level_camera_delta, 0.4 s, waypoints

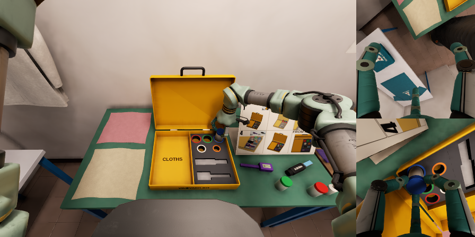R 227 603 486, 0 100 0, -86 0 -51, 36, tips 0 -24 146, 23 13 146, -24 14 146. L -453 111 218, 0 100 0, 100 0 0, 142, tips 0 82 147, 71 -41 147, -71 -41 147. Base. Head 0 46. Camera 708, 0 72 69, 100 0 0

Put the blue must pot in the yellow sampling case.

R500513500500500500485t500508497i489495496m512492495 L500500500 B500500500 E500500
